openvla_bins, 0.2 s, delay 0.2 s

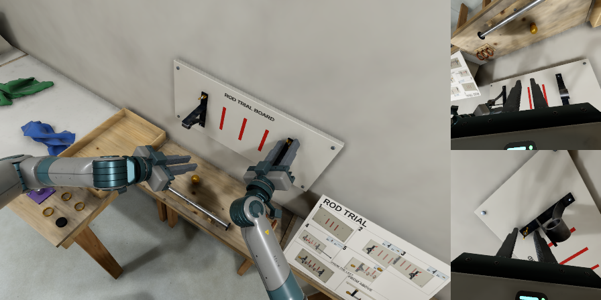R 188 -15 767, 52 -64 57, -71 5 71, 44. L -112 41 791, 59 -4 81, -61 -68 41, 25. Base. Camera 951, 14 -60 -79

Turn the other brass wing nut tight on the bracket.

128 128 128 87 180 82 87 128 128 128 128 128 128 49 128 128 128
